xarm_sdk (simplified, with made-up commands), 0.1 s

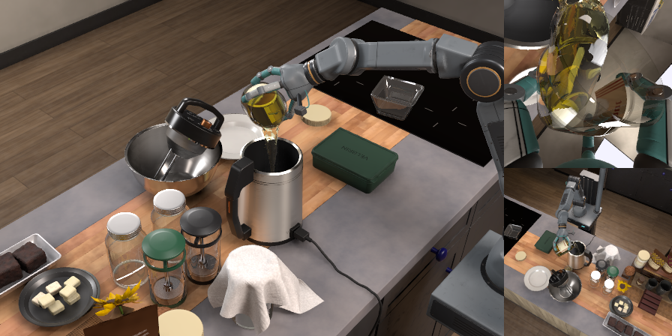R 714 222 311, 70 43 -57, 54 20 82, 103, tips 0 -70 146, 46 28 145, -48 28 147. Camera -213 1278 1235, 52 -58 -63, -74 -67 1
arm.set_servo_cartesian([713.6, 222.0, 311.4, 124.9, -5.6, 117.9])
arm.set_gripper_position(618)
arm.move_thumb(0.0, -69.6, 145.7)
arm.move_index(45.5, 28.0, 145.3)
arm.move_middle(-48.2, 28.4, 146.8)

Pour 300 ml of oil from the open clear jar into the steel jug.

arm.set_servo_cartesian([713.4, 222.6, 313.5, 124.8, -4.4, 118.6])
arm.set_gripper_position(530)
arm.move_thumb(0.0, -44.4, 147.1)
arm.move_index(46.8, 22.4, 144.9)
arm.move_middle(-40.2, 5.3, 144.8)
